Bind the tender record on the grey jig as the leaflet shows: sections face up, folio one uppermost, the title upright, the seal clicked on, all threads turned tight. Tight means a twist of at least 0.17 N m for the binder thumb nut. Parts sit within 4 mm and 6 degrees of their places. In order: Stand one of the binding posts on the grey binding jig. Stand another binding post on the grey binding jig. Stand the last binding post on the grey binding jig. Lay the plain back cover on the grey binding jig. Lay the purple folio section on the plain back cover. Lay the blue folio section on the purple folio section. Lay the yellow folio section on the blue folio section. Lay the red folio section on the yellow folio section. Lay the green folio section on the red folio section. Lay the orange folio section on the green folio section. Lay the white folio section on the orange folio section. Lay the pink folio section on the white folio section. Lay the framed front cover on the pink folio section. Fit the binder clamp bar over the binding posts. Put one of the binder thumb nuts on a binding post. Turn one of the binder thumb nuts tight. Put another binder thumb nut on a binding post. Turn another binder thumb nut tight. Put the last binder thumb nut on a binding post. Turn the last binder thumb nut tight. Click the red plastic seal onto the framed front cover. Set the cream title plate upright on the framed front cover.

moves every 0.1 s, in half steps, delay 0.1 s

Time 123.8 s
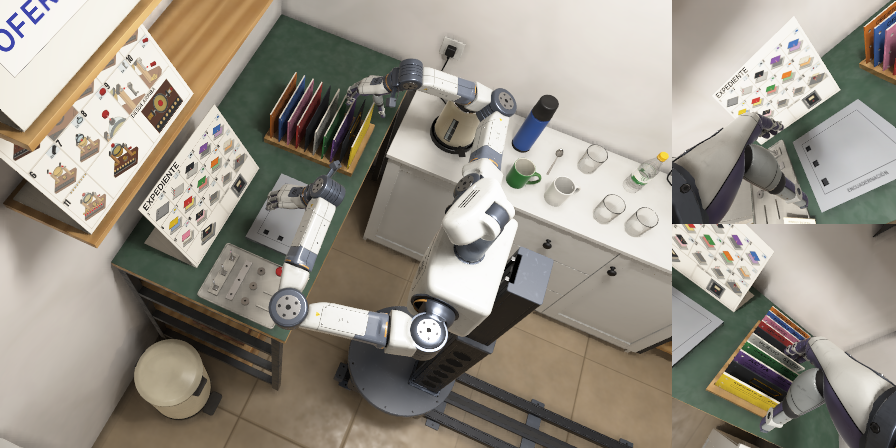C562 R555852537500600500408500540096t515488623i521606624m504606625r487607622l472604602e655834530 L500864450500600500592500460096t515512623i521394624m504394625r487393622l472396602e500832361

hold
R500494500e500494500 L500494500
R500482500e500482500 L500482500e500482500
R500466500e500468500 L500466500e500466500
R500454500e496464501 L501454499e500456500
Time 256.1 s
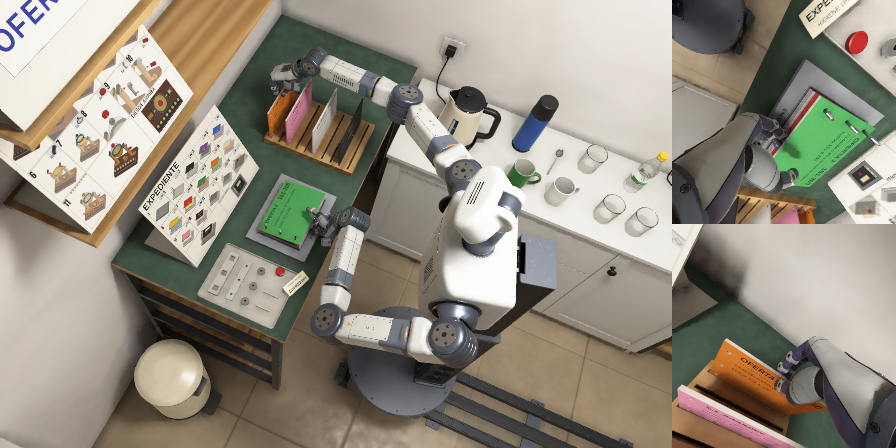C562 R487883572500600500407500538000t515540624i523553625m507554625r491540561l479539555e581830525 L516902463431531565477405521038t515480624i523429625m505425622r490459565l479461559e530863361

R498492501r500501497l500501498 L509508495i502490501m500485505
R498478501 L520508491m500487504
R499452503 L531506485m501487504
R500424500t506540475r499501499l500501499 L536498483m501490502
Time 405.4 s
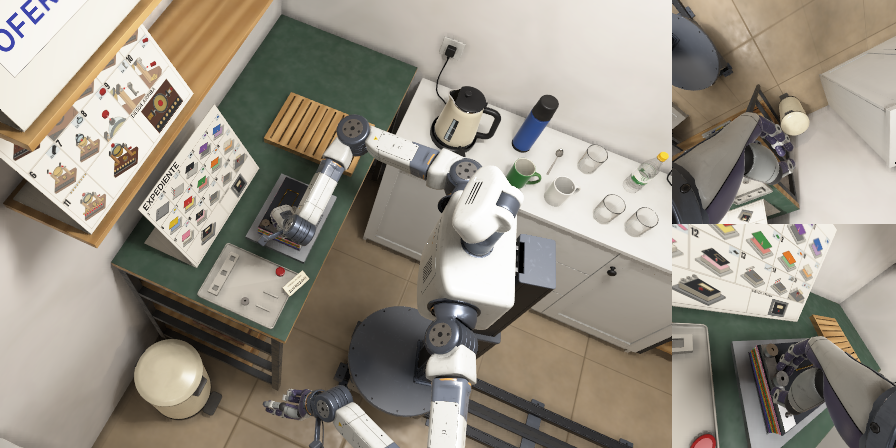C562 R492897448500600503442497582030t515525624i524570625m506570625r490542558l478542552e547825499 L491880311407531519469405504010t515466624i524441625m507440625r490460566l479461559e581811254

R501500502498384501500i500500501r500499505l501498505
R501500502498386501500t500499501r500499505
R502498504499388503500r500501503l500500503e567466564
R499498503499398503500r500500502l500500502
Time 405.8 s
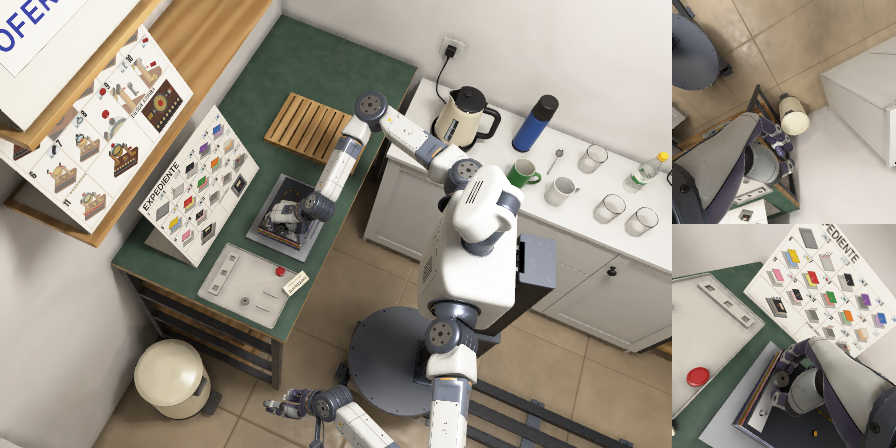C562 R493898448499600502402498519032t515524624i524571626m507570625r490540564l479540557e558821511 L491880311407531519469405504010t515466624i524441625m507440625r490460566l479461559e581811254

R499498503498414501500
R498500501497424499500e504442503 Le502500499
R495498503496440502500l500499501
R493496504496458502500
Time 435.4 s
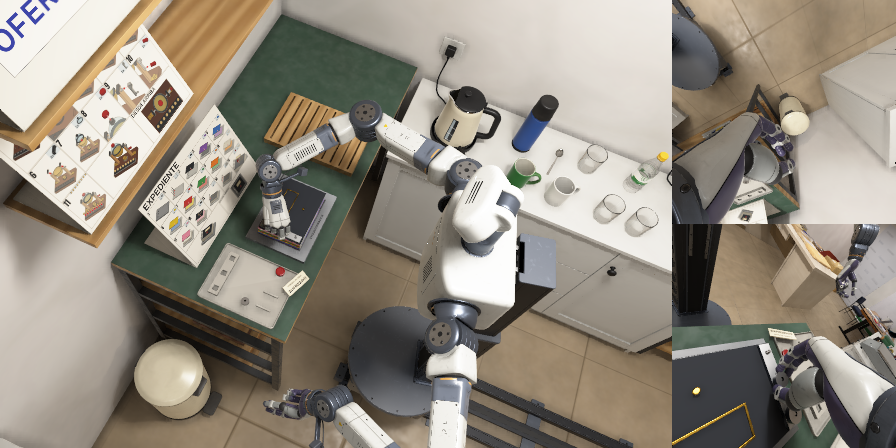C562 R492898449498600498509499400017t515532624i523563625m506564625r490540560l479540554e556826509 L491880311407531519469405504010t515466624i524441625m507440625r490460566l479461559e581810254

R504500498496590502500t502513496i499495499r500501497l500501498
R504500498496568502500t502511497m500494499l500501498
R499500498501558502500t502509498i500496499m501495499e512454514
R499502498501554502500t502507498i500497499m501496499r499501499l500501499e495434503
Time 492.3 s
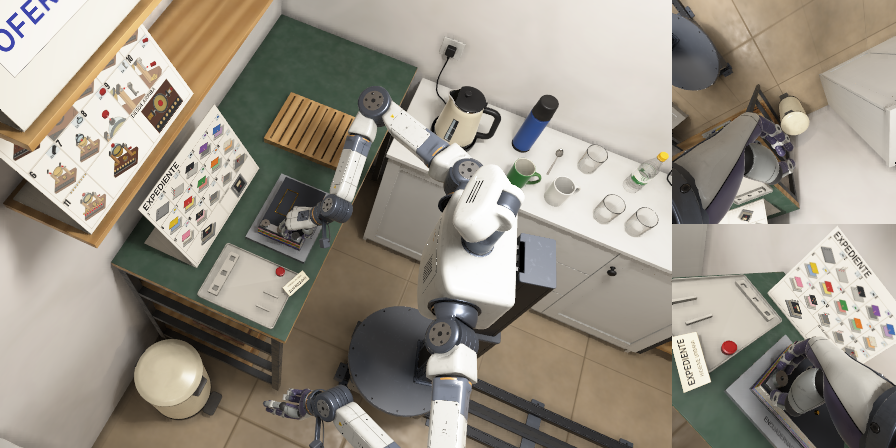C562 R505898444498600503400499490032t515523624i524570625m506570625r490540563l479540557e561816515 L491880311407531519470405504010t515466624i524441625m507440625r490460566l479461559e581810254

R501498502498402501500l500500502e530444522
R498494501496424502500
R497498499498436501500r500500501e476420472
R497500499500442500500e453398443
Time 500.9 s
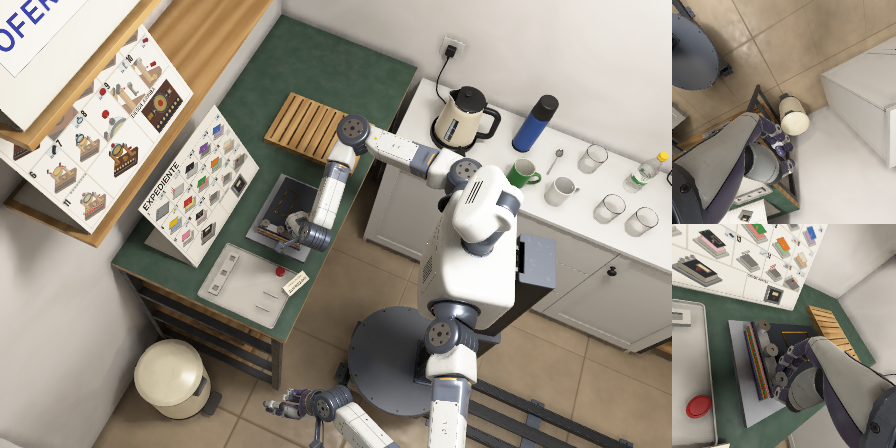C562 R504898443501600503454498589018t515531624i524565625m506563625r490543556l478542551e544827493 L491881311407531519469405504010t515466624i524441625m507440625r490460566l479461559e581810254

R501498502498390501500
R501498502498388501500t500497500i500501500m500502500r500499501l500500501e568466579
R501500502500386500500t500498500i500501500m500502500r500498503l501498503e569458572
R502500504500386500500t501498500i500501500m500502500r500499503l501497504
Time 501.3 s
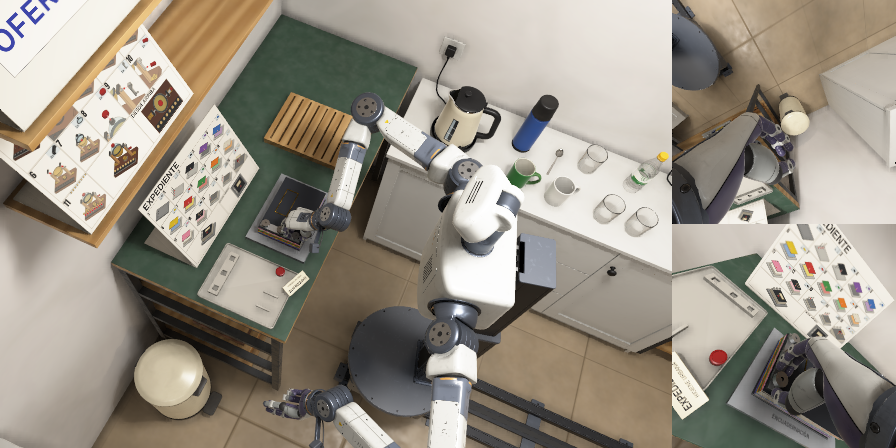C562 R505898443499600503401498517027t514526624i524568625m506568625r490542557l478542551e558817512 L491881311407531519469405504010t515466624i524441625m507440625r490460566l479461559e581810254

R502498504498390501500i500502500r500499506l501498506e549446539 Le500498500
R499498503496406502500m501501500
R498498501498424501500l500500503
R498502501499434498500t500499501r500500502l500500502
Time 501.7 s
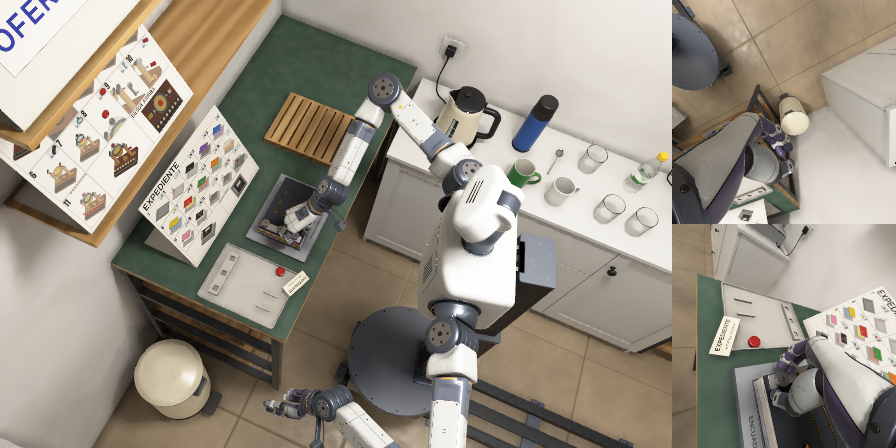C562 R505898444497600502413498450030t515524624i524570625m506570625r490541562l479539557e564808517 L491880311407531519470405504010t515466624i524441625m507440625r490460566l479461559e581810254

R496498502499448498500r500500502e457406442
R493496504498470501500e474446462
R494498501499484503500r500499501e492492490
R497502499501486502500r500499501
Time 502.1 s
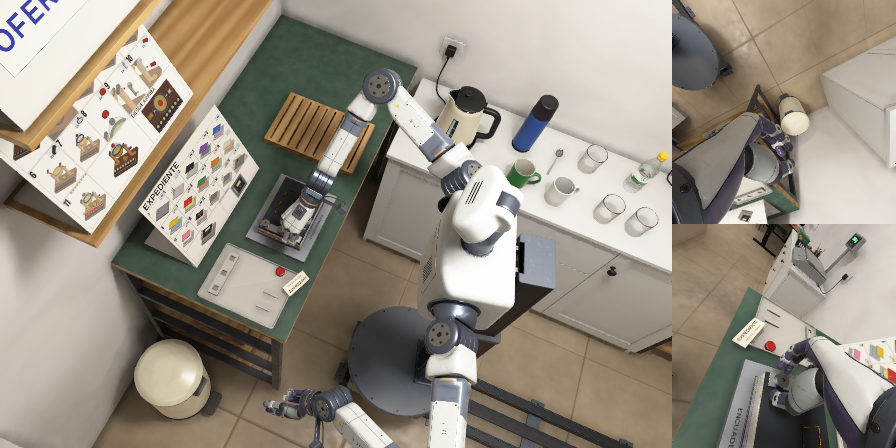C562 R505898444497600500438498422032t515523625i524570625m507570625r490541565l479539559e558793508 L491881311407531519469405504010t515466624i524441625m507440625r490460566l479461559e581810254

R501502502500486500500e531566545
R502500504499486498500
R500498504500486500500
R500498500500486500500
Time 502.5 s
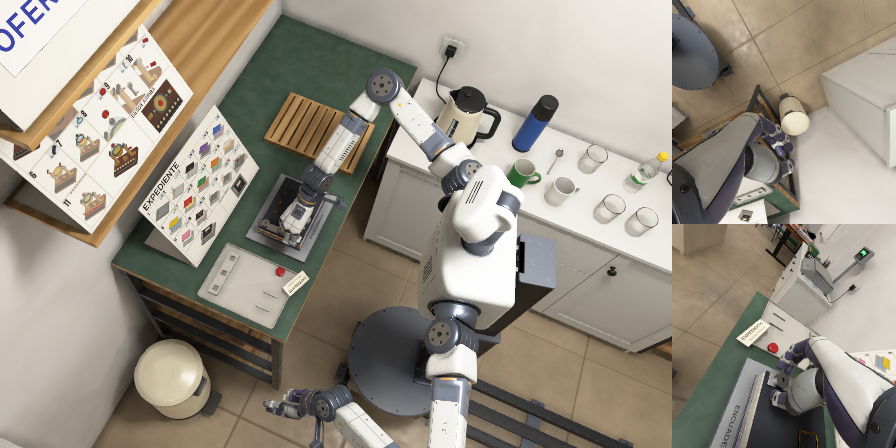C562 R505898444497600500446498416032t515523625i524570625m507570625r490540566l479539559e562803515 L491881311407531519469405504010t515466624i524441625m507440625r490460566l479461559e581810254

R499500498500486500500e511534512
R500500500500486500500
R501502502500486500500
R501500502500486500500e505528504
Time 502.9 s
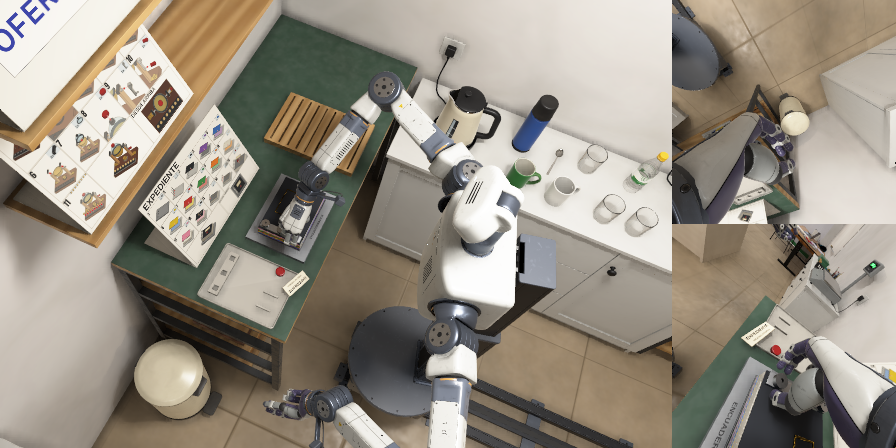C562 R504898444496600499456498410032t515523625i524570625m507570625r490540566l479539559e564809517 L491881311407531519469405504010t515466624i524441625m507440625r490460566l479461559e581810254

R500500500500486500500
R498500501500488500500
R500500500500488500500
R500500500500486500500
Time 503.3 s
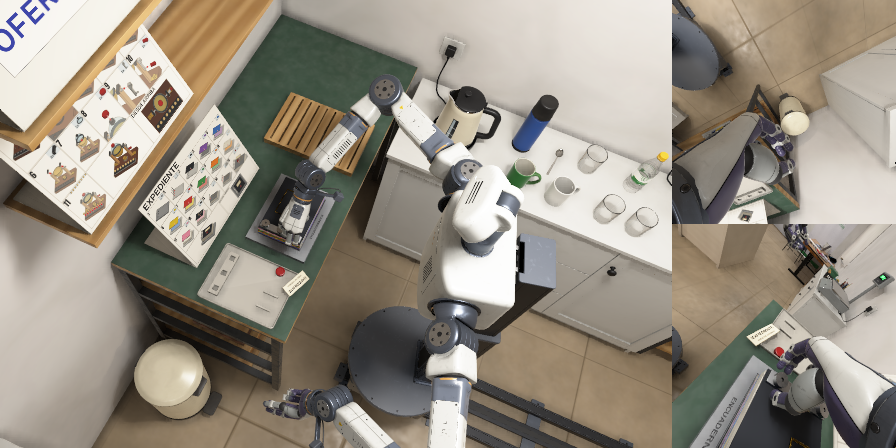C562 R504898444496600499465498406032t515523625i524570625m507570625r490540566l479539559e565814518 L491881311407531519469405504010t515466624i524441625m507440625r490460566l479461559e581810254

R500500500500480500500
R498500501500454500500
R498502501500426500500e467534473
R497502499500408500500
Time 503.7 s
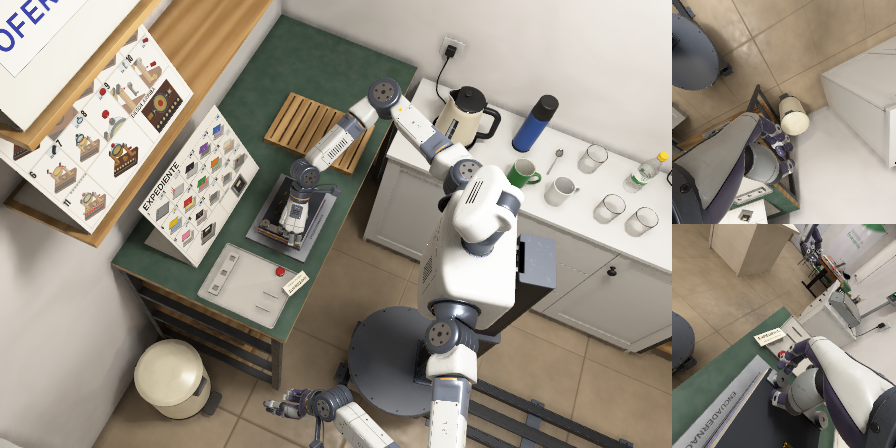C562 R505898444496600499485498401032t515523625i524570625m507570625r490540566l479539559e564818517 L491880311407531519469405504010t515466624i524441625m507440625r490460566l479461559e581810254

R496500497500396500500
R497500499502390499500e428514426
R497500499502388499500
R497498499503386501500e432496412
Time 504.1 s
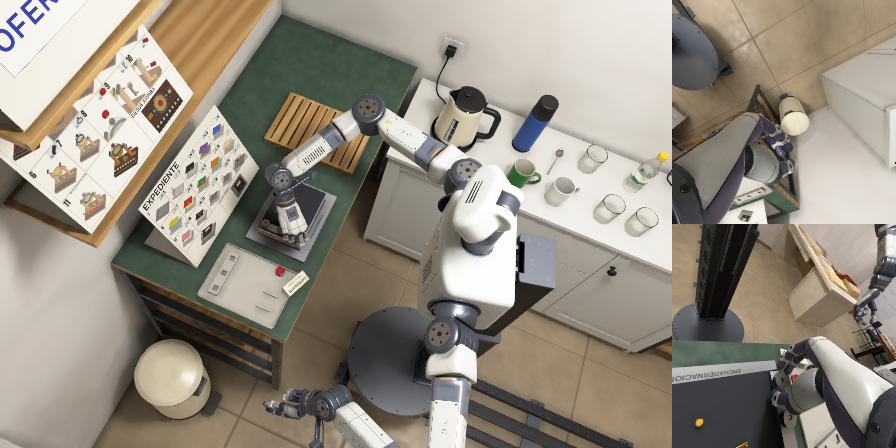C562 R504898444498600496557498418032t515523625i524570625m507570625r490540566l479539559e552824505 L491881311407531519469405504010t515466624i524441625m507440625r490460566l479461559e581810254

R499500498503384501500
R497500499503394501500e455490426
R497502499503406501500
R497500499503432501500
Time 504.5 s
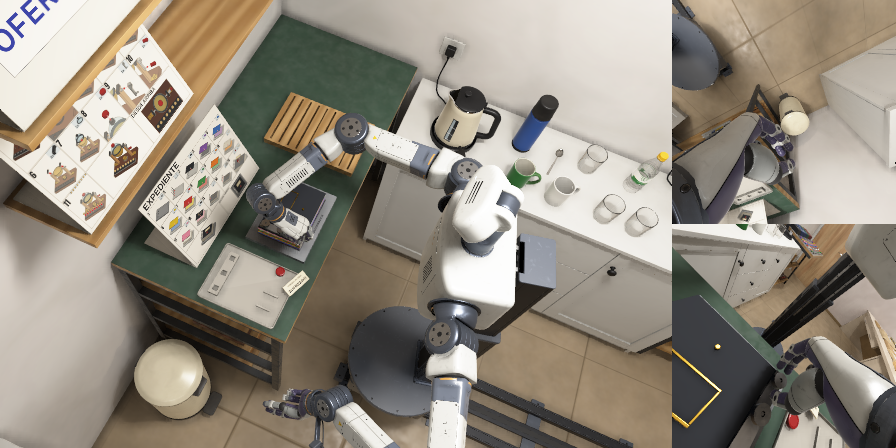C562 R504898444501600495599498487032t515523625i524570625m507570625r490540566l479539559e540823488 L491881311407531519469405504010t515466624i524441625m507440625r490460566l479461559e581810254

R500500500503468501500
R499500503503492501500
R499500503
Re498490496
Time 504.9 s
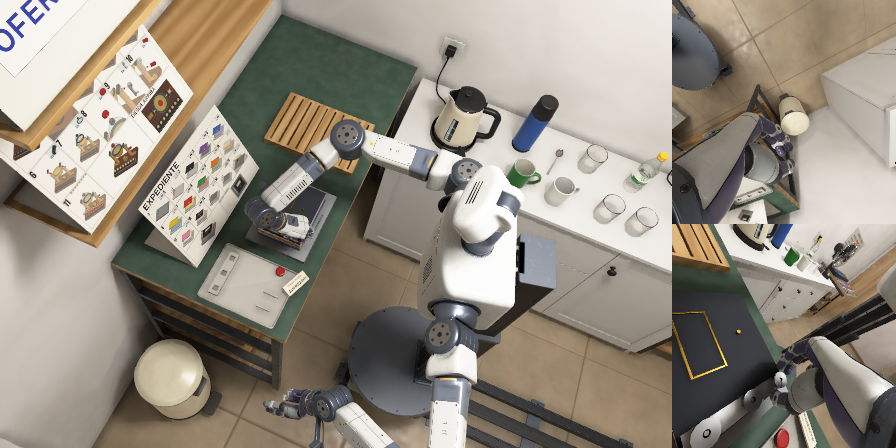C562 R504898444502600497598499518032t515523625i524570625m507570625r490540566l479539559e537822483 L491881311407531519469405504010t515466624i524441625m507440625r490460566l479461559e581810254

hold
hold
hold
Rt500506500i500497501m500496501
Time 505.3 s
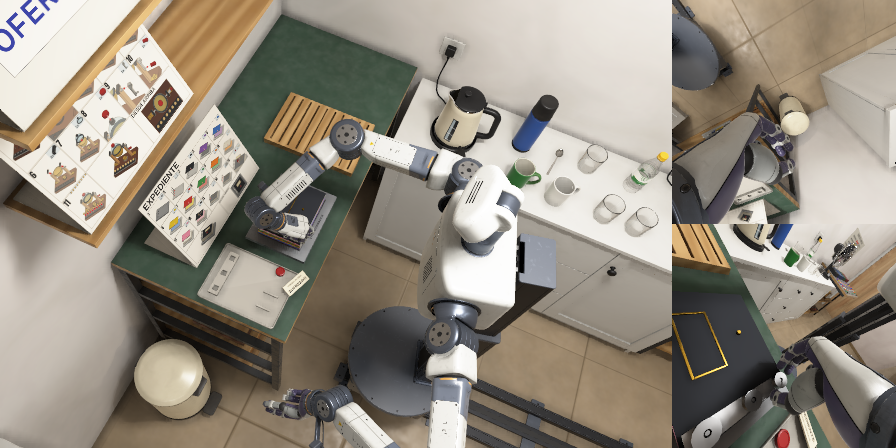C562 R504898444502600497598499518032t515523625i524570625m507570625r490540566l479539559e537821483 L491881311407531519469405504010t515466624i524441625m507440625r490460566l479461559e581810254

hold
Rt500506500i500496500m500495500
Rt500502499m500498499
Rt501510497i499494499m499495498r500500499l500500499
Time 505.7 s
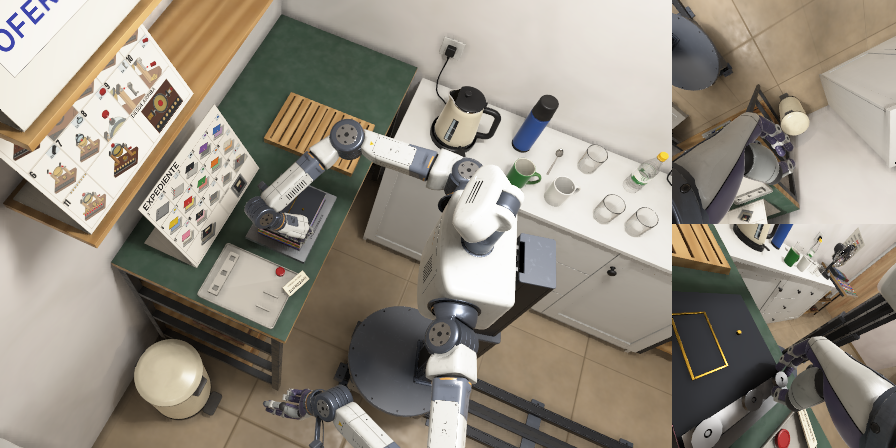C562 R504898444502600497598499518022t515529625i524566625m507565626r490540566l479539559e537821483 L491881311407531519469405504010t515466624i524441625m507440625r490460566l479461559e581810254

Rt502518495i498491498m499491497r500500497l500500497
Rt503526490i498488496m499487494l501500497
Rt503526490i498488496m500487495r500500497
R500500500500506500500t502523491r500500497l501501498
